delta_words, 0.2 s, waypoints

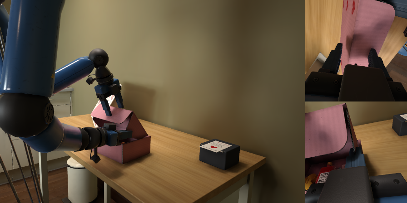R -89 279 884, 67 12 73, 74 2 -67, 2. L -155 194 957, 23 93 27, -61 36 -71, 60. Base. Camera 390, 0 16 99, 100 -3 0

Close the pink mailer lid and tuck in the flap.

R up 1 tipaway 0 close 2 L right 6 down 16 away 8 tipnear 4 tipleft 3 close 20 B500500500
